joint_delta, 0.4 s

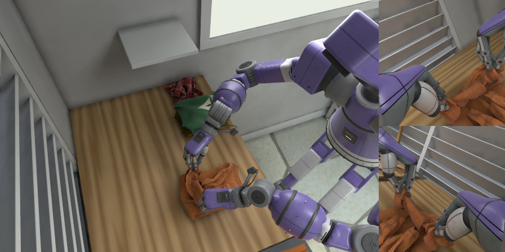R joints 38 55 -18 116 39 -50 33, 529 -252 892, 24 18 -95, 96 10 26, 0, tips 16 40 124, 22 51 126, 8 51 124, -13 47 122. L joints 91 18 -81 89 32 -46 55, 576 -109 891, 14 -26 -95, -84 48 -26, 1, tips 16 -38 124, 21 -55 127, 3 -52 125, -12 -47 122. Torso joints 426. Base. Camera 845 201 1823, -34 -53 -78, -84 54 0

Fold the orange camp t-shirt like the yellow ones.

R502499498497502500498500t506544473i495471484m497489494 L500499499497503502498499t507455473i497529485m502514492 B502499500
